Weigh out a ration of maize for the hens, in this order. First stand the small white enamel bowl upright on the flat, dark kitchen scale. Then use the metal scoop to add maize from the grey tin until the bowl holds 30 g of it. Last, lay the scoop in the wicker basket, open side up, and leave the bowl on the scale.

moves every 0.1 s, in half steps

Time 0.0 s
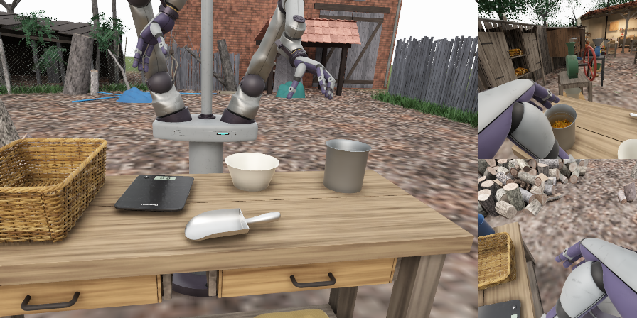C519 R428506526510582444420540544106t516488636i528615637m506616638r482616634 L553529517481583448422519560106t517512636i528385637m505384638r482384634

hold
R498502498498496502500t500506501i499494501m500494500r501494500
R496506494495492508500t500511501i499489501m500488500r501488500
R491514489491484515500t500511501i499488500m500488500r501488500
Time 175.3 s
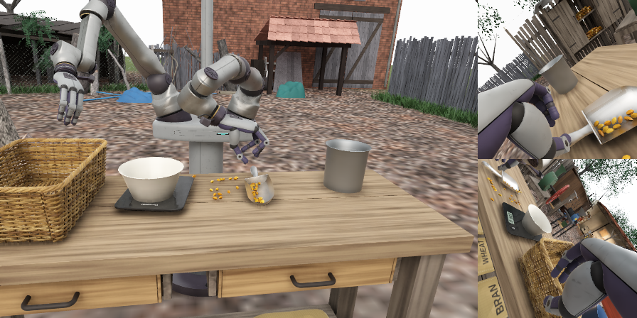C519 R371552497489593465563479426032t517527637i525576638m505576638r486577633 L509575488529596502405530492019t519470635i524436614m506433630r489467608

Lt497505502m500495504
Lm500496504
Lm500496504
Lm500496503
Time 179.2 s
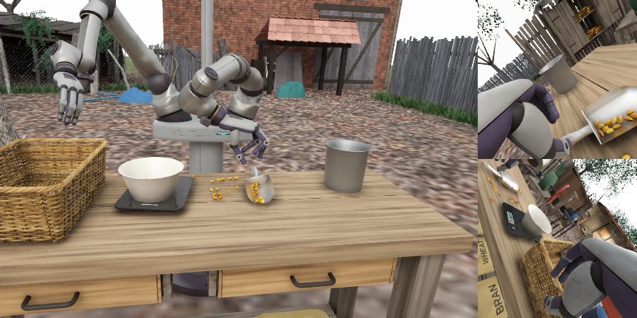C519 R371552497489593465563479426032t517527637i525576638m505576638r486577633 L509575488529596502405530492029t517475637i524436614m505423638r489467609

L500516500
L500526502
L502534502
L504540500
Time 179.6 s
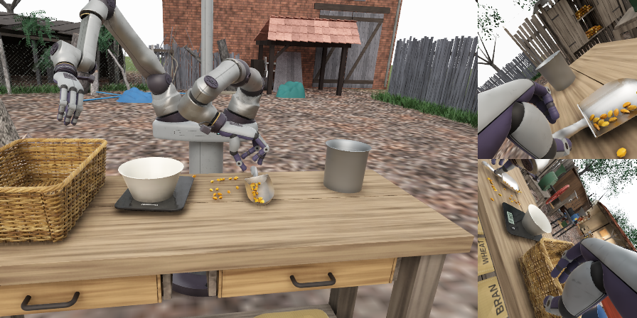C519 R371552497489593465563479426032t517527637i525576638m506576638r486577633 L509581489530596502405530492029t517475637i524436614m505423638r489467609

L506540502
L506532502
L506526500
L504518500
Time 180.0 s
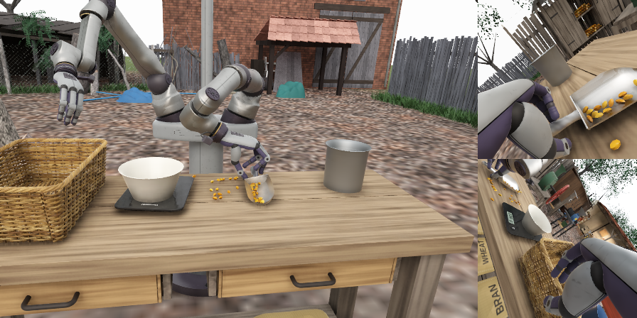C519 R371552497489593465563479426032t517527637i525576638m506576638r486577633 L510588489530596502405530492029t517475637i524436614m506423638r489467609

L502510500
L502508500
hold
Lt501502501
hold
Lt502503501
Lt503503501
L502506502t503504501
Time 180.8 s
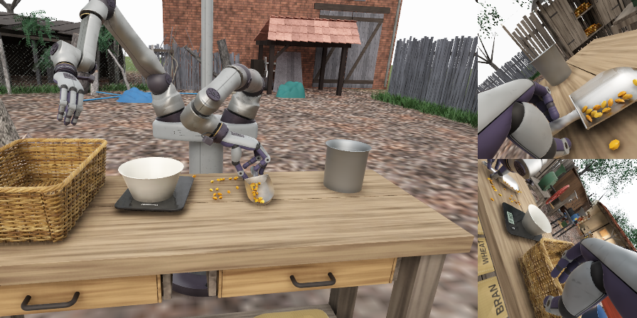C519 R371552497489593465563479426032t517527637i525576638m506576638r486577633 L510588489529596502405529492028t516475637i524436614m505423638r489467609

L502504500t503504501
L500502500t503504501
L500502500t503504501
Lt502504500
Lt500505500
Lt499504500
Lt498503500
Lt498503500m500504500
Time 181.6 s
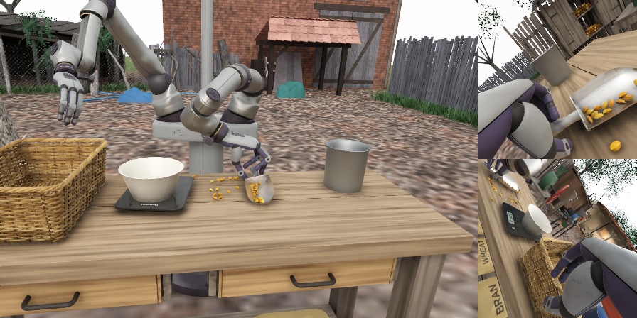C519 R371552497489593465563479426032t517527637i525576638m505576638r486577633 L511588489529596502405529492030t517476637i524436614m506424638r489467609

Lt497489500m500509500
Lt495485500m500509500
Lt494486500
Lt499493500
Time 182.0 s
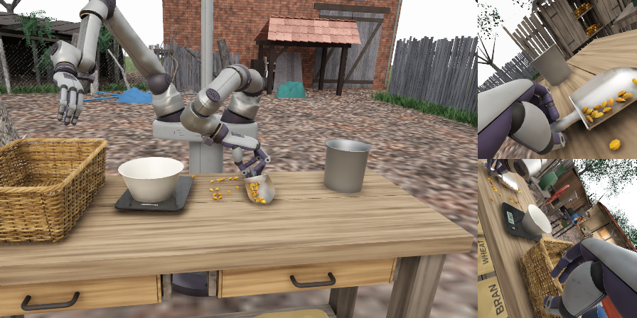C519 R371552497489593465563479426032t517527637i525576638m505576638r486577633 L511588489529596502405529492013t511464637i524436614m506432638r489467609

Lt504495500
Lt507494500m500503498
Lt508493500m500504498
Lt507492499m500505497
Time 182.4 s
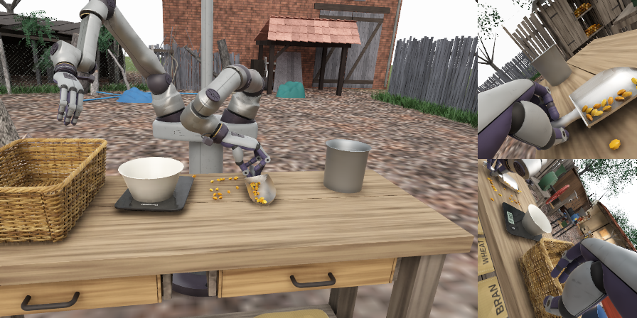C519 R371552497489593465563479426032t517527637i525576638m506576638r486577633 L511588489529596502405530492010t518461638i524436614m506433638r489467609

Lt505491499m500505498
Lt500492499m500505498
hold
hold
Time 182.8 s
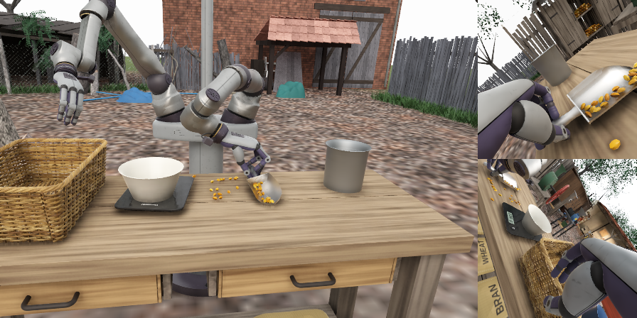C519 R371552497489593465563479426032t517527637i525576638m506576638r486577633 L511588489529596502405530492008t520460639i524435614m506434637r489467609

hold
Lt498492498m500499501r500497504
Lt496492498
Lt494492498
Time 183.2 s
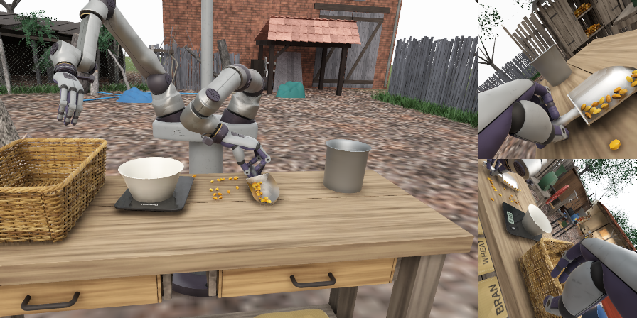C519 R371552497489593465563479426032t517527637i525576638m505576638r486577633 L511588489529596502405530492009t519459639i524435614m505432639r489465612

Lt494492497r500499502
Lm500503499r500499501
Lt499493498i500502499m500505497
Lt503493499m500507496
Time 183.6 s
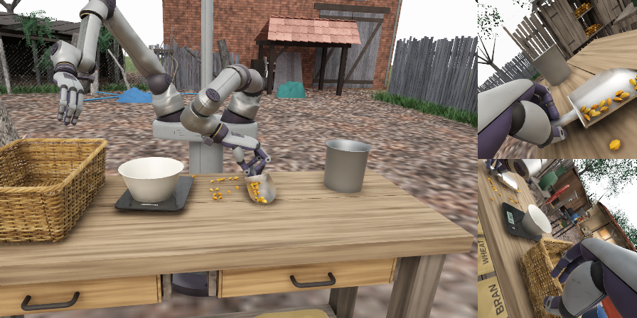C519 R371552497489593465563479426032t517527637i525576638m506576638r486577633 L511588489529596502405530492009t514458638i524435614m506432638r489464613

hold
Lt504493499m500502499r500500499
Lt504493499m500503499
Lm500504499r500501500
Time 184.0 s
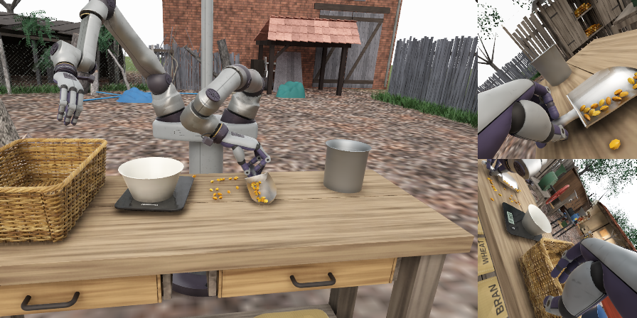C519 R371552497489593465563479426032t517527637i525576638m506576638r486577633 L511588489529596502405530492009t517459639i524435614m506432638r489464612

Lm500506499
Lt501493498i500501500m500507498r500500501
Lt500493498m500508498
hold
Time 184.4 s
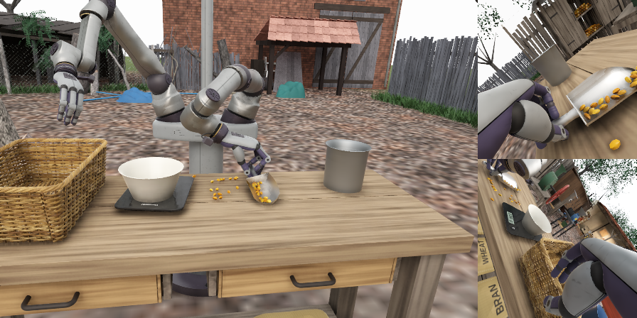C519 R371552497489593465563479426032t517527637i525576638m506576638r486577633 L511588489529596502405530492008t517459639i524435614m505433639r489465612

L500498500m500500499
L498490502m500499498r500498501
L498480504t499493498m500498498r500497501
L497468508m500501497
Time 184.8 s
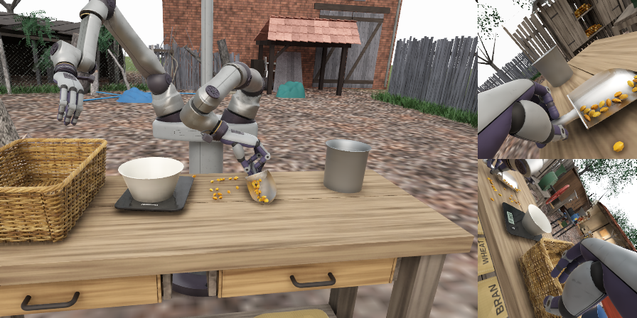C519 R371552497489593465563479426032t517527637i525576638m505576638r486577633 L510586489529596502405530492009t517458639i524435614m506430638r489463613

L497458510t499494498m500504497r500498502
L497452512m500509497
L497456512m500511498r500500503
L497468508
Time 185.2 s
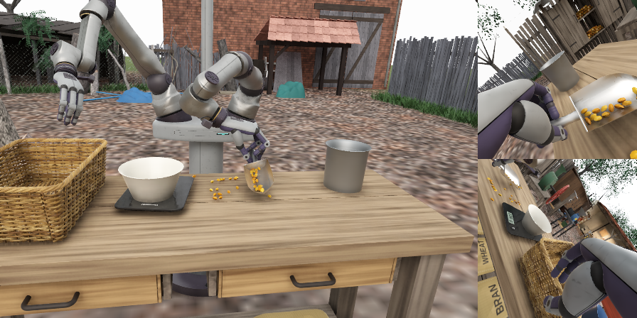C519 R371552497489593465563479426032t517527637i525576638m506576638r486577633 L510576492529596502405529492009t516458639i524436614m505431639r489464613

L498480504
hold
hold
hold
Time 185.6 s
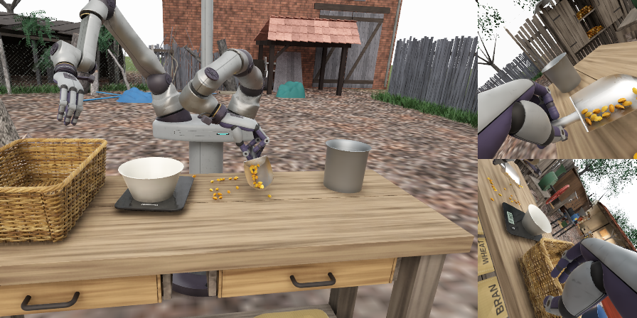C519 R371552497489593465563479426032t517527637i525576638m505576638r486577633 L509575492529596502405529492009t516459639i524436614m506431639r489465614

hold
hold
hold
L500506500
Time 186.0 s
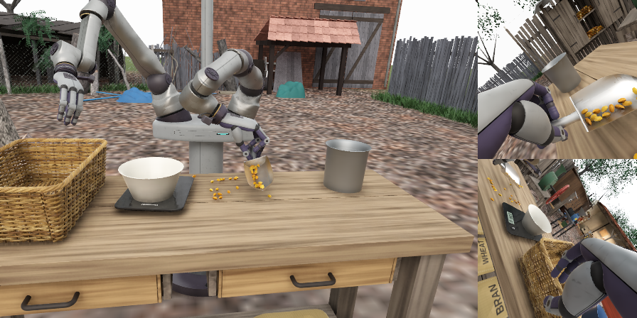C519 R371552497489593465563479426032t517527637i525576638m505576638r486577633 L510575492529596502405530492009t516459639i524436614m505431639r489465614

L500516500
L500528500
L500534500
L500530500
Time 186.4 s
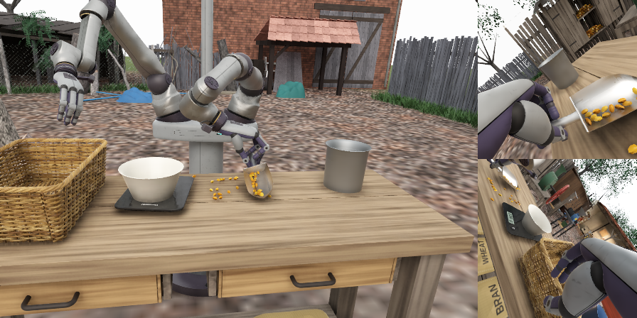C519 R371552497489593465563479426032t517527637i525576638m506576638r486577633 L510580492529596502405530492009t516459639i524436614m506431639r489465614

L500518500
L500508500
hold
hold
Lt503487494m500503498r500499499
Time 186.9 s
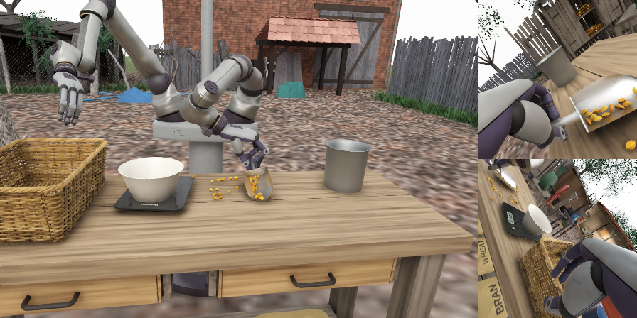C519 R371552497489593465563479426032t517527637i525576638m506576638r486577633 L510583492529596502405530492009t516459639i524436614m505431639r489465614

Lt505478491m500505497r500499498
Lt505479491m500507496r500498498
Lt504483493m500510495r500498500
Lt503484493m500514494r500497503
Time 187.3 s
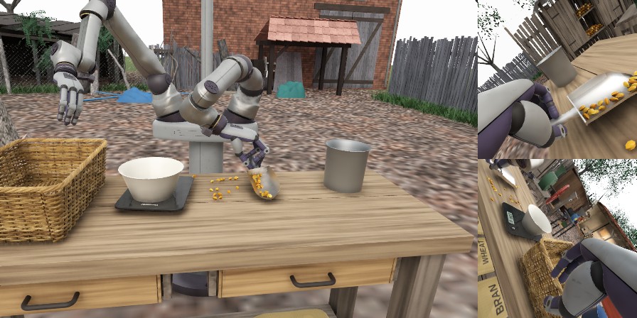C519 R371552497489593465563479426032t517527637i525576638m506576638r486577633 L510583492529596502405530492006t518454636i524434614m506429639r489464610

Lt502484493m500515493r500498505
Lt501484493r500499504
hold
hold
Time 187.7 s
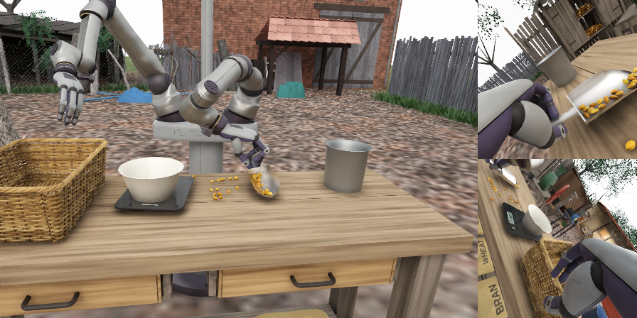C519 R371552497489593465563479426032t517527637i525576638m505576638r486577633 L510583492529596502405530492005t518455636i524435613m505431639r489465612

hold
hold
hold
Lt502481492m500504499r500498502
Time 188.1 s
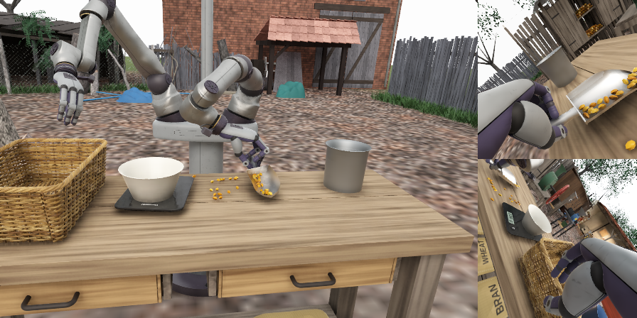C519 R371552497489593465563479426032t517527637i525576638m506576638r486577633 L510583492529596502405529492005t518455636i524435613m505431638r489465612

Lt503474487m500507498r500497503
Lm500510497r500496504
Lt502475487m500513495r500496505
Lt501476487m500515493
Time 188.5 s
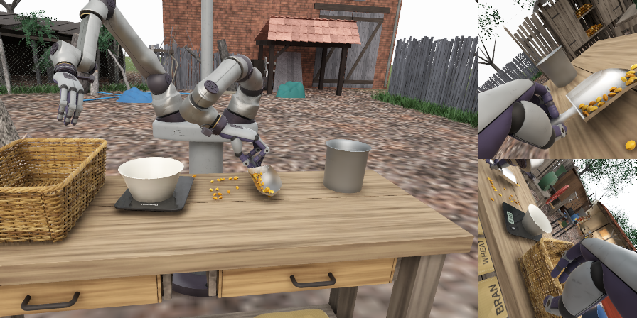C519 R371552497489593465563479426032t517527637i525576638m505576638r486577633 L510583492529596502405529492005t519453635i525433614m506429640r489463613

Li500503500
Lt500476487r500498502
hold
hold
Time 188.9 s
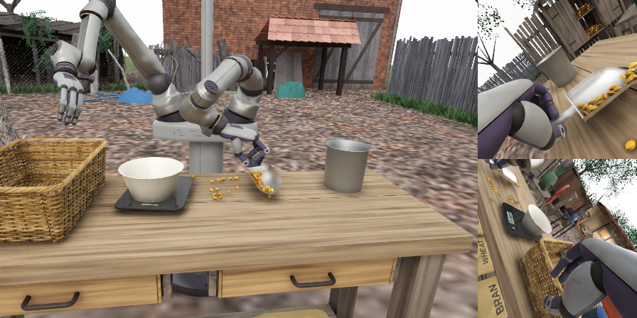C519 R371552497489593465563479426032t517527637i525576638m505576638r486577633 L510583492529596502405529492005t519453635i524434613m505430640r489463614

hold
hold
hold
L500498500496502500500
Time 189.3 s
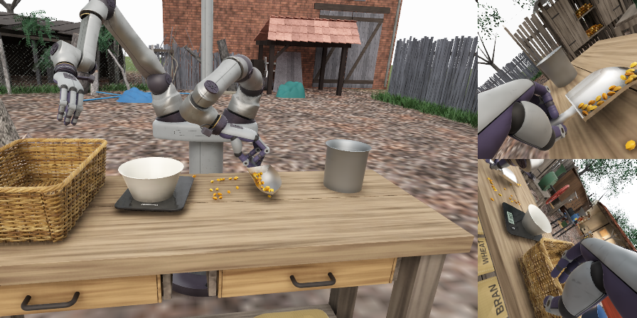C519 R371552497489593465563479426032t517527637i525576638m506576638r486577633 L510583492529596502405529492005t519453635i524434613m505430639r489463614

L500496502492502501500
L500492504486504499500
L500488506480506500500
L501486510476508500500
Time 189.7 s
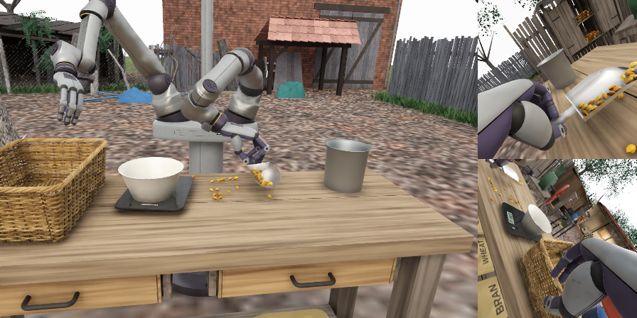C519 R371552497489593465563479426032t517527637i525576638m505576638r486577633 L510581493529595492405529492005t519453635i524434613m505430639r489463614

L501488512474512502500
L499490516476520502500
L500492520478526504500
L498494522480530504500
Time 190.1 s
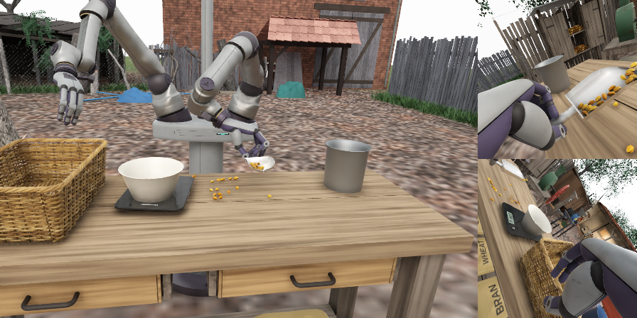C519 R371552497489593465563479426032t517527637i525576638m505576638r486577633 L510579495526593473404527499005t519453635i524434613m505430639r489463613

L498498524482534503500
L496498524484536503500
L498498524484536505500
L498500524486536505500
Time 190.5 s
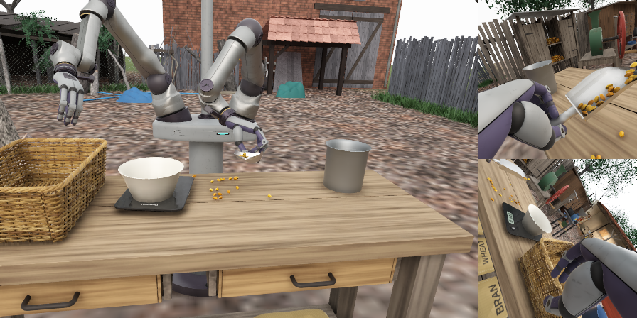C519 R371552497489593465563479426032t517527637i525576638m506576638r486577633 L508578499511588454406525524005t519453635i524434613m505430639r489463613

L498502524486536503500
L496504524490536501500
L496504526494538500500
L496508526498538498500
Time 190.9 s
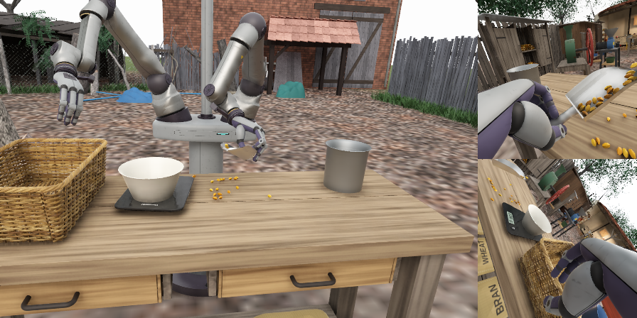C519 R371552497489593465563479426032t517527637i525576638m506576638r486577633 L507579505495584447416526548005t519453635i524434613m505430639r489463613

L498510528500538496500
L496512528502540496500
L496512526502540496500
L496512526502540496500
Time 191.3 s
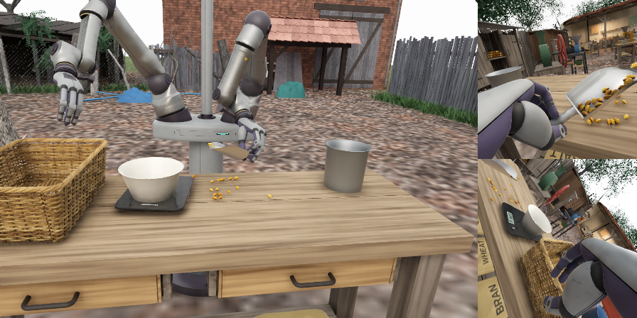C519 R371552497489593465563479426032t517527637i525576638m506576638r486577633 L506582511482585451435527571005t519453635i524434613m506430639r489463613

L494514527502540496500
L492518527502538496500
L490522521502536494500
L489530517503534492500
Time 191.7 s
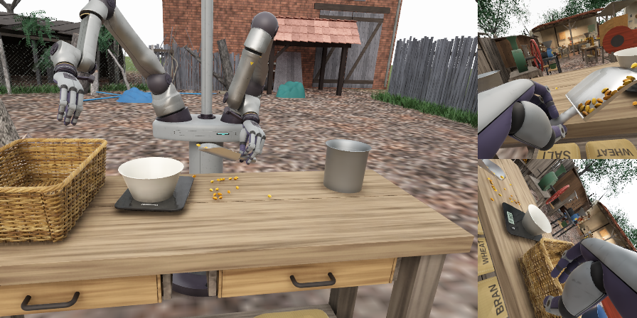C519 R371552497489593465563479426032t517527637i525576638m505576638r486577633 L504586517473587459459528587005t519453635i524434613m506430639r489463613

L489536513503532492500
L489540509503528490500
L490544507503524490500
L492546503503518490500
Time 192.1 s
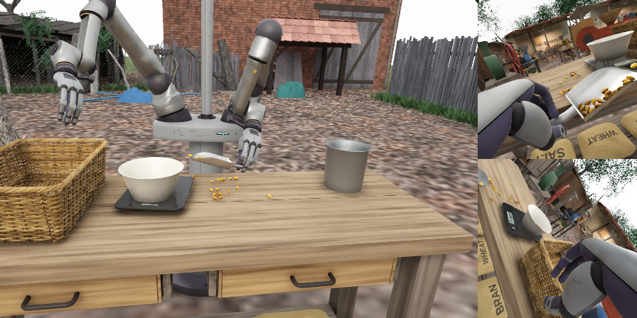C519 R371552497489593465563479426032t517527637i525576638m505576638r486577633 L501595520472590468481528594005t519453635i524434613m506430639r489463613

L494546500501512492500
L496542498502506494500
L500536498502502494500
L500526498
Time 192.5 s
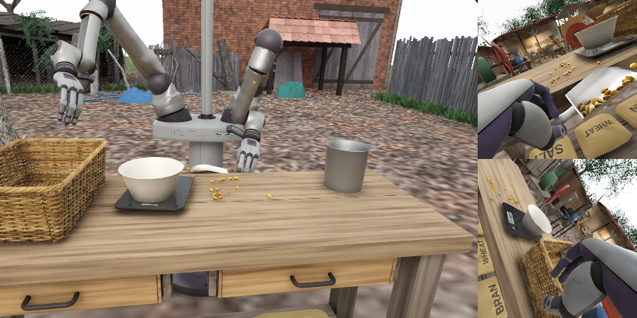C519 R371552497489593465563479426032t517527637i525576638m506576638r486577633 L500604520475592471489527596005t519453635i524434613m506430639r489463613

L500516498
L500508498500500500500
hold
hold
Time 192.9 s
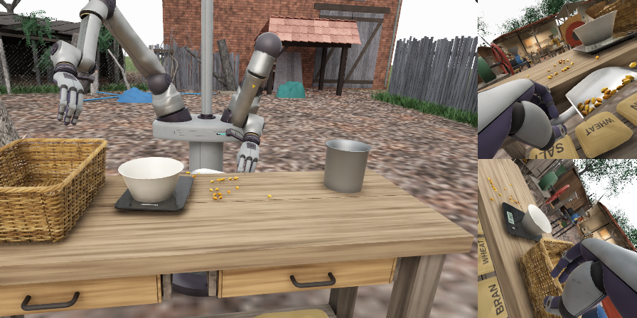C519 R371552497489593465563479426032t517527637i525576638m505576638r486577633 L500607519476593471489527596005t519453635i524434613m506430639r489463613

Rt508508500i499492500m500492500r501492500
Rt515522496i499493500m500493501r501493502
Rt515533487i499493501m500492501r501493501
Rt511534483i499493500m500494500r501493500
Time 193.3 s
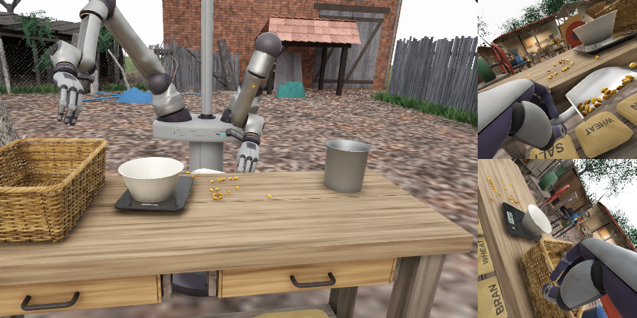C519 R371552497489593465563479426004t530548633i524569638m506568639r487570635 L500607519476593471489527596005t519453635i524434613m506430639r489463613

Rt507531478i499493499r501491499
Rt504526476i499493499
Rt501522479
Rt499518483
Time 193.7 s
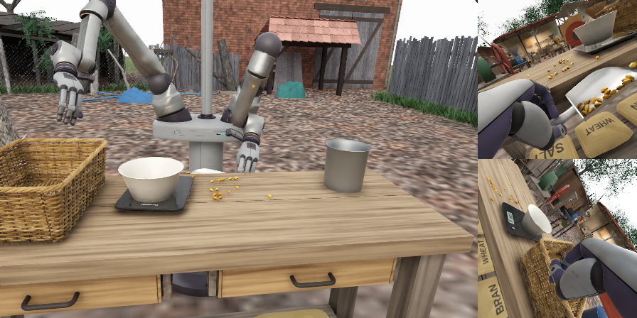C519 R371552497489593465563479426000t539578611i524564639m505564638r487561634 L500607519476593471489527596005t519453635i524434613m506430639r489463613

Rt499513489
Rt499510492
hold
Rt499508494
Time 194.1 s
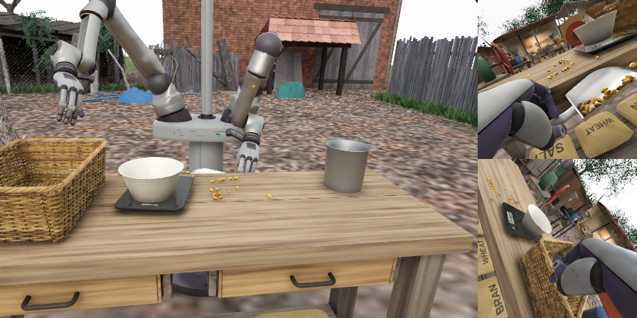C519 R371552497489593465563479426000t540584609i524565639m506564638r487561634 L500607519476593471489527596005t519453635i524434613m505430639r489463613

R502500500t499507494
R516500499500500496500t504504491
R534502497498498494500t508503487
R562504495497496488500t509503488
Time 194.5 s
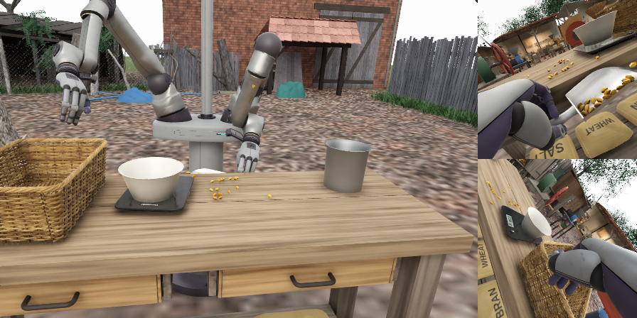C519 R375552497492593464563477426000t545591597i523560638m506564638r487561634 L500607519476593471489527596005t519453635i524434613m505430639r489463613

R586504493497496484500t508503490
R608508494496496480500t508503492
R622514497496496478500t507503491
R628518496498498480500t506504491
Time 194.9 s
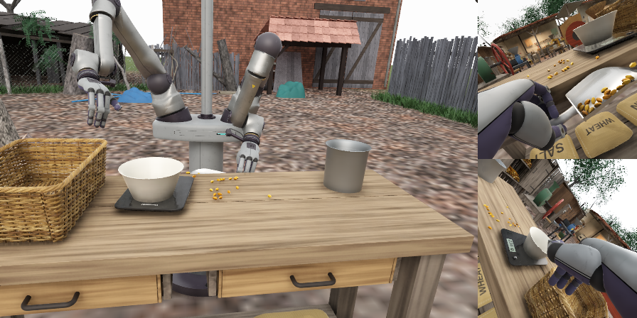C519 R398554496506592462562466429000t556595584i523560638m506564638r487561634 L500607519476593471489527596005t519453635i524434613m506430639r489463613

R628524496501500482500t504503493
R626528494503502484500t502502495
R626532490503504486500t501502497
R623534487505504490500t501501498
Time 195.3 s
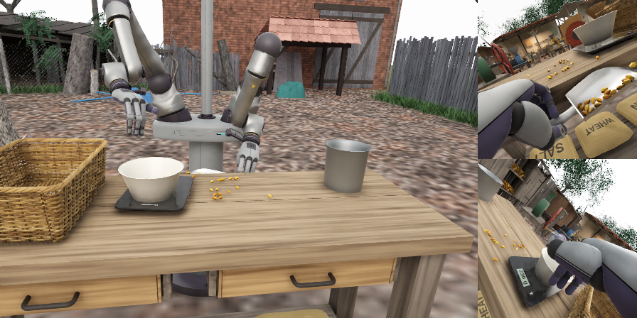C519 R423559495516591463557461428000t559599577i523560638m505564638r487561634 L500607519477593471489527596005t519453635i524434613m506430639r489463613

R621536485507504491500
R623538483507502491500t500501499
R621538481505502492500
R623540481506502494500t500500499
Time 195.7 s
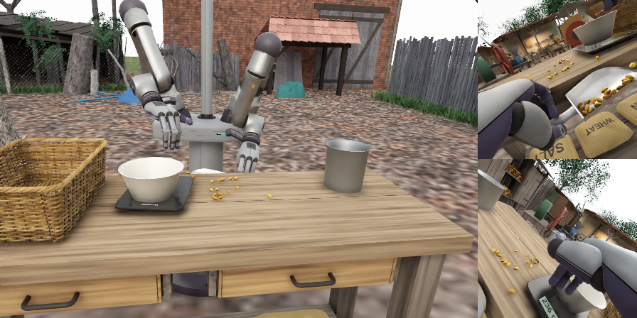C519 R450567492521592467553461425000t560600575i523560638m505564638r487561634 L500607519477593471489527596005t519453635i524434613m506430639r489463613

R625540482508502493500
R625540484508502493500
R623538487508500493500
R610534490508500493500
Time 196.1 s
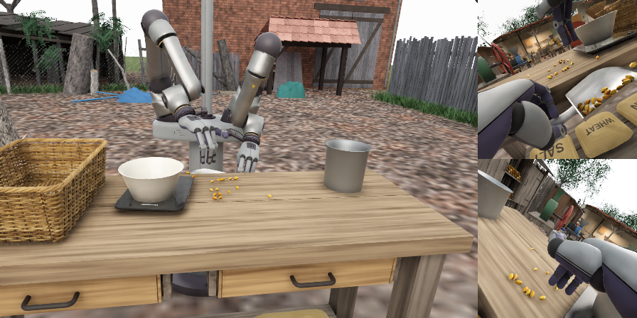C519 R481577488525593473550464421000t560600575i523560638m506564638r487561634 L500607519477593471489527596005t519453635i524434613m505430639r489463613

R594528495506500494500
R568520499
R540512499502500496500
R520506498
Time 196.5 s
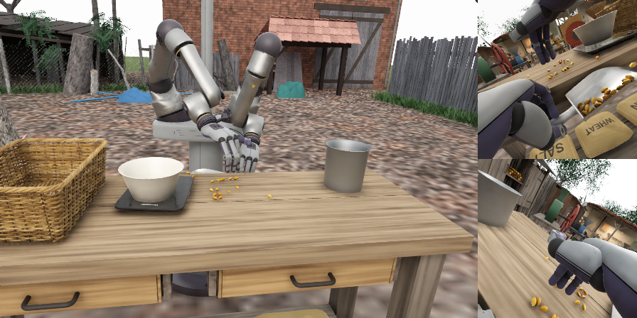C519 R497582488529593476548464420000t560600575i523560638m505564638r487561634 L500607519476593471489527596005t519453635i524434613m506430639r489463613

R506502500
hold
hold
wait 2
L502498500496500498500
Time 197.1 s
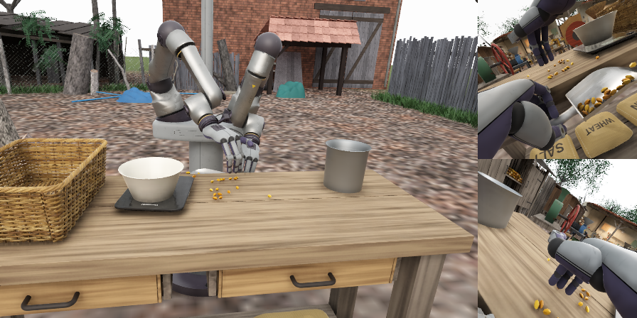C519 R498583488529593476548464420000t560600575i523560638m506564638r487561634 L500607519476593471489527596005t519453635i524434613m505430639r489463613

L504496500492500495500
L504498502491500493500
L504498500491500493500
L504498496492500497500
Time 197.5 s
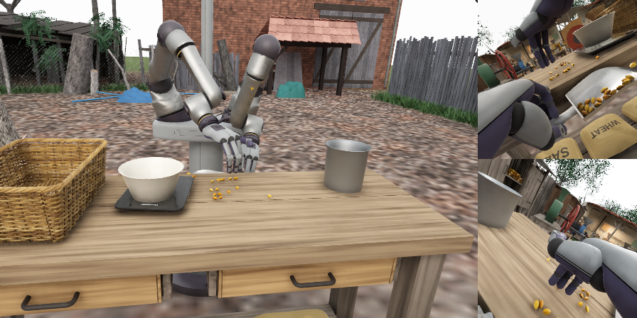C519 R498583488529593476548464420000t560600575i523560638m505564638r487561634 L501606519481592466491533594005t519453635i524434613m506430639r489463613

L504498494496500498500
L501500492
L501498492
Lt503476488r500501499
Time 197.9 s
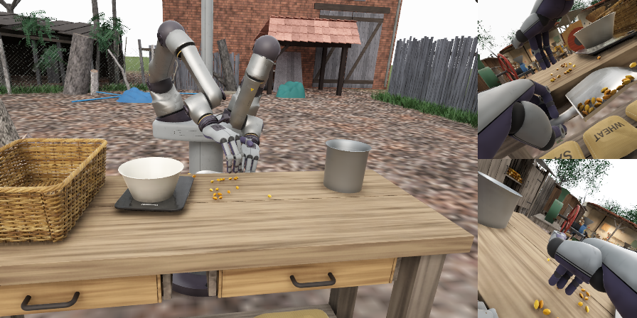C519 R498582488529593476548464420000t560600575i523560638m505564638r487561634 L502606518482591464491535593005t519453635i524434613m505430639r489464613

Lt502476488
hold
Lt501475487r500499501
Rm500503500 Lm500513494r500498502
Lt500475487r500498503
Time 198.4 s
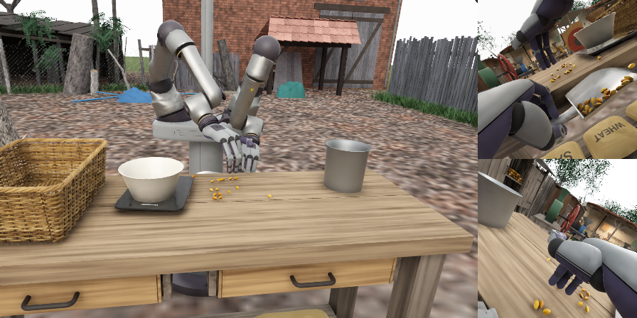C519 R498582488529593476548464420000t560600575i523560638m505565638r487561634 L502606518482591463491536593004t519454635i524435613m505431639r489465612

hold
hold
hold
hold
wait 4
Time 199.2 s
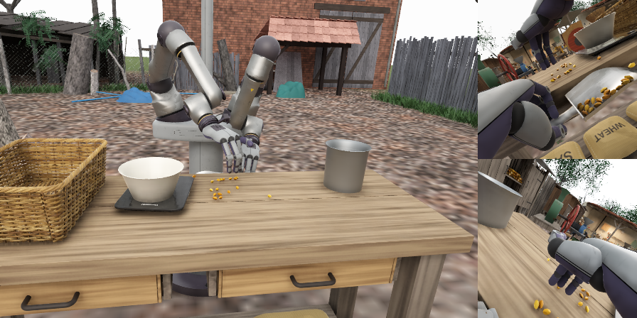C519 R498583488529593476548464420000t560600575i523560638m506567638r487561634 L502606518482591463491536593004t519454635i524435613m506431639r489465613

R488506499
R474512498500504500500
R464520499500506500500
R462526501502506500500
